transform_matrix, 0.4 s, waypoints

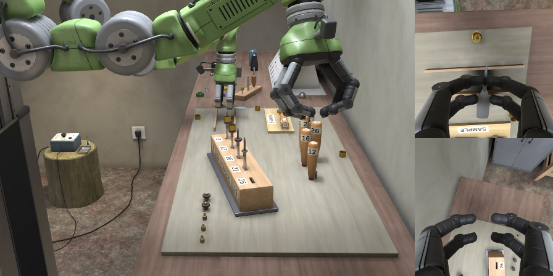R 593 -267 272, 11 -41 -91, -96 -26 0, 23, tips 18 -19 130, 18 19 131, -18 19 131, -18 -20 131. L 421 462 45, -4 1 -100, 7 100 1, 0, tips 18 10 130, 18 -6 131, -18 -17 130, -18 18 131. Base. Camera 472 -992 535, -7 92 -38, 100 6 -3
right matrix: 0.239 -0.965 0.110 0.593 -0.874 -0.263 -0.408 -0.267 0.422 0.001 -0.906 0.272; gripper: 0.023; thumb: 0.018 -0.019 0.130; index: 0.018 0.019 0.131; middle: -0.018 0.019 0.131; ring: -0.018 -0.020 0.131
left matrix: -0.997 0.069 -0.039 0.421 0.069 0.998 0.011 0.462 0.040 0.008 -0.999 0.045; gripper: 0.000; thumb: 0.018 0.010 0.130; index: 0.018 -0.006 0.131; middle: -0.018 -0.017 0.130; ring: -0.018 0.018 0.131
base: 0.000 0.000 0.000

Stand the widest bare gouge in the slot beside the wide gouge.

right matrix: 0.239 -0.965 0.110 0.592 -0.875 -0.263 -0.406 -0.269 0.420 0.001 -0.907 0.272; gripper: 0.022; thumb: 0.018 -0.019 0.131; middle: -0.018 0.019 0.130; ring: -0.018 -0.019 0.131
left matrix: -0.886 0.427 0.180 0.436 0.444 0.894 0.065 0.359 -0.134 0.137 -0.981 0.099; thumb: 0.018 0.005 0.127; index: 0.018 0.003 0.126; middle: -0.018 -0.008 0.126; ring: -0.018 0.008 0.126
